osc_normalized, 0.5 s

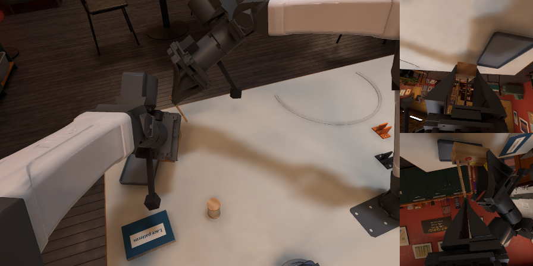R 408 83 189, 2 86 -51, -100 2 -1, 3. L 346 146 81, 50 -32 -80, 51 86 -2, 39. Camera -18 169 544, 64 -20 -74, -36 -93 -6

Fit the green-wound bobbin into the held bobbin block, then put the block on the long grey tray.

[0.040, 0.119, -0.054, 0.438, 0.052, -0.018, 1.00, 0.000, 0.000, 0.000, 0.000, 0.000, 0.000, 0.22]
